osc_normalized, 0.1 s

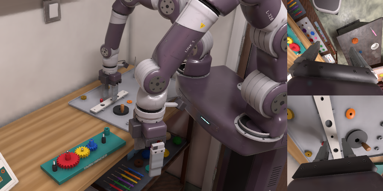R 295 -481 49, 0 1 -100, -55 84 1, 42. L 378 167 233, 0 0 -100, 0 100 0, 94. Base. Camera 623 717 743, -33 -81 -48, -93 36 5

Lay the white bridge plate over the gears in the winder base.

[-0.001, -0.006, -0.002, 0.005, -0.001, 0.004, 0.10, 0.000, 0.000, 0.000, 0.000, 0.000, 0.000, -1.00, 0.000, 0.000, 0.000]
